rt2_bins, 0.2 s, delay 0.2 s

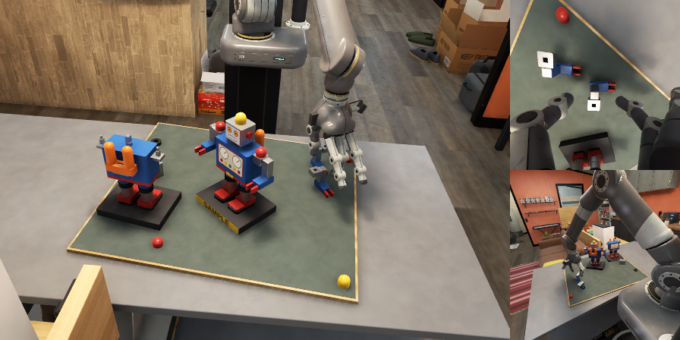R 578 222 105, 0 0 -100, 89 46 1, 75, tips 0 -50 176, 30 125 157, 0 48 178, -30 125 157. Base. Camera 1499 43 752, -80 -1 -60, -4 100 5

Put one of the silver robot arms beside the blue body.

0 128 128 115 126 128 128 192 128 134 128 128 128 128 128 121 128 128 128 128 128 128 128
